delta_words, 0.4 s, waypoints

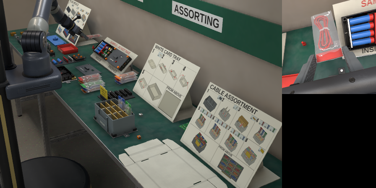R -392 854 2645, 58 70 41, 58 -1 -81, 55. Base. Camera 1000, 0 44 90, 100 0 0

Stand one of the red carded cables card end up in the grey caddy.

R right 16 up 66 near 131 tipnear 4 ccw 4 tipleft 3 close 3 B500500500
